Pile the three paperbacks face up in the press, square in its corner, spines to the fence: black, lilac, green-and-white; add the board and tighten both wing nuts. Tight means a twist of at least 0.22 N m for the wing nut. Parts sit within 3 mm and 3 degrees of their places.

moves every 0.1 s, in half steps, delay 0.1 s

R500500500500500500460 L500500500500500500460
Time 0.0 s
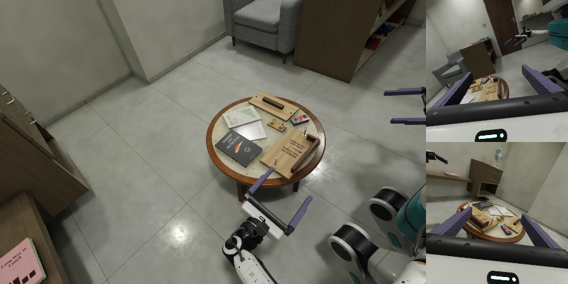C551 R653675415403510521519484597128e735687330 L540665333567507574572520433128e530620231

R500516500499502496460 L496506499498504512460
R500540502498504488460 L488514498496512531460
R503568506497506478500 L479518497495518543500
R503592508498508470460 L475522495494520547460
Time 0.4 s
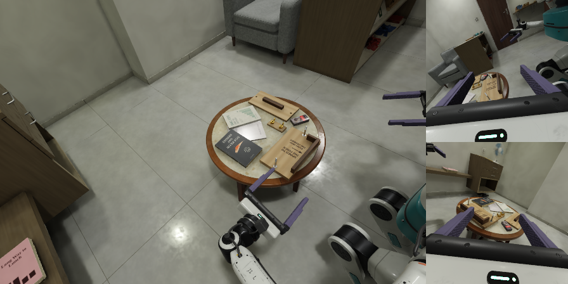C551 R653681416404516523520483597107e735687329 L538667333570518569564529428109e530620231

R505608507498510466460 L473520495492520549472
R507612507497512464472 L473520493492520549500
R511612505499512462500 L471522494494520549500
R516612502501510460500 L469522496494518549500
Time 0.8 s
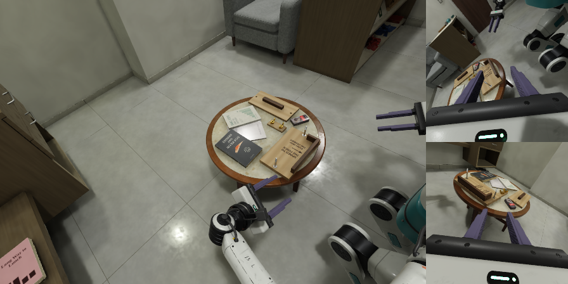C551 R654704417413540529523480595050e738685327 L532672331567547557538544419071e529626232

R522610497503508457500e494502487 L469522496494518549500
R527610492505508457500 L469520494492520549500
R529606490507506457500 L469520494492520549500
R533600490508504455500 L467518494494518549500
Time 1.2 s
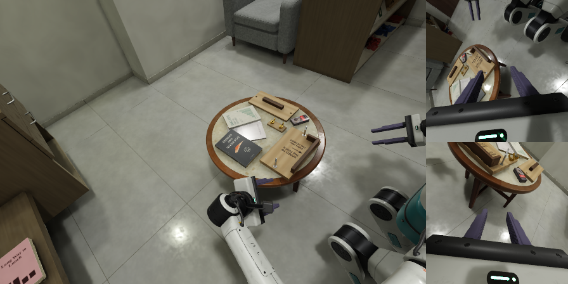C551 R659729416431563536521470593050e736685324 L525676330553572545508549413071e528631235

R537590489512502452500 L465518494494520549500
R539582487516498452500 L463516497492520549500
R535568487516496456500 L463516497494518549500
R527552490514498464500 L465514496494518549500
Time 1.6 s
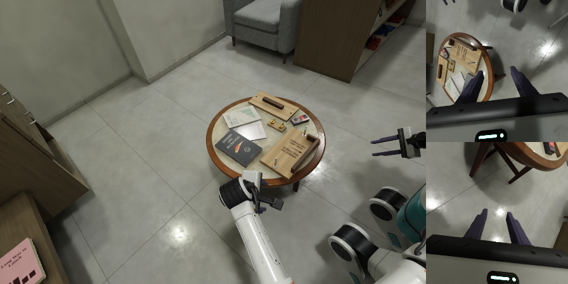C551 R666748413456579543508456589050e731687319 L518680329528589535478542412071e527632237

R517532494509498477500 L465514496494520549500
R510514497 L463512497494520549500
L461510497492520549500
L463510497492518549500
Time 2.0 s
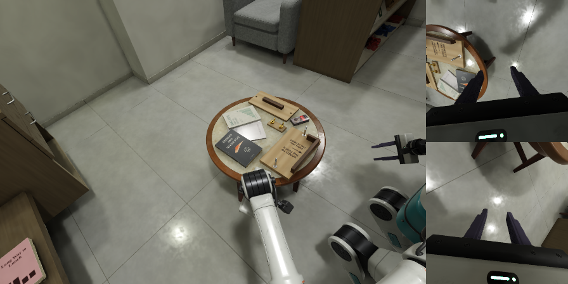C551 R669753412466582547500450587050e726688314 L510683328498596529452525416071e527631236

L466508498494518547500
L467506498493518543500
L476504499496514531500
hold
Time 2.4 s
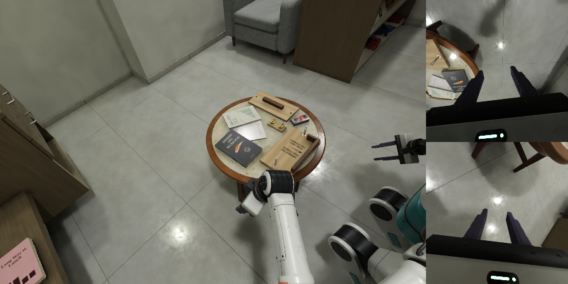C551 R669753412466582547500450587050e726688314 L503684328470592527436502423071e528630236

L498500500
hold
hold
B500500498
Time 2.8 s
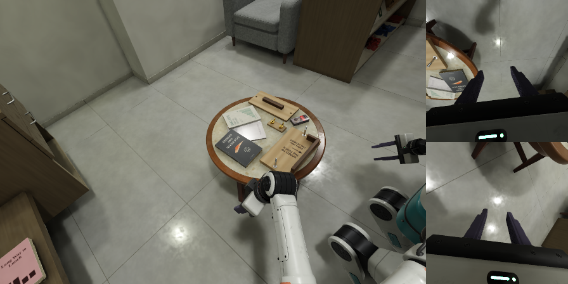C551 R669753412466582547500450587050e726688314 L502684328468591527435500424071e528629235

B501500493
B503500486
R500500500500500498500 B505500478
B506500471
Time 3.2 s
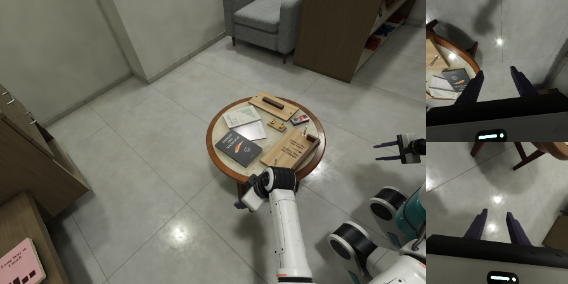C551 R672753412468582548502450587050e726688313 L502684333469591528433500426071e526629238

L500500502 B507500464
B509500458
B510499451
R502502500500502500500 B511499446
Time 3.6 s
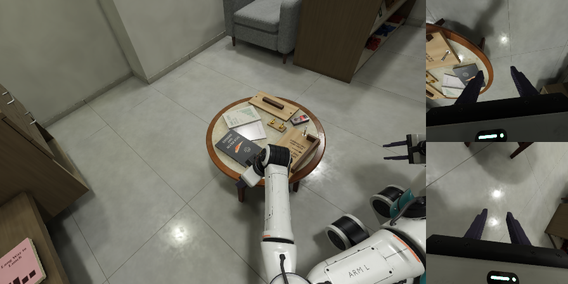C551 R684753412474582551512450586050e725688308 L506684353472591532425500434071e519630255

L500500502 B512499440
B513499435
B514499431
B515499428
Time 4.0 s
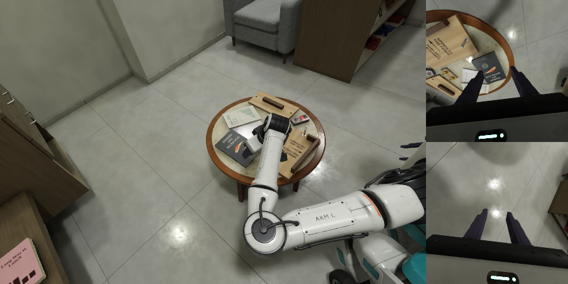C551 R702753409484582555529450582050e723688299 L517684385479591536414500449071e511630284

B515499424
B516499421
L502500500 B516499419
R502500500 L502500502 B517499417
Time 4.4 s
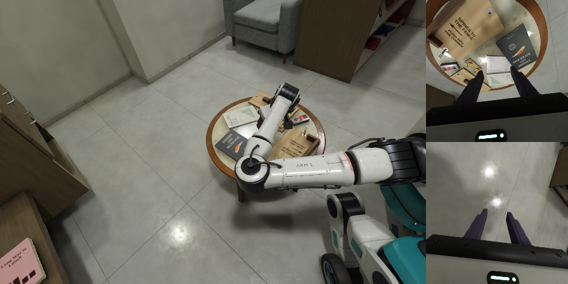C551 R724753400498582557547450573050e719688289 L537684420488591540405500470071e509630322

B517499416
R500500500 B517499416
B517499417
B516498418
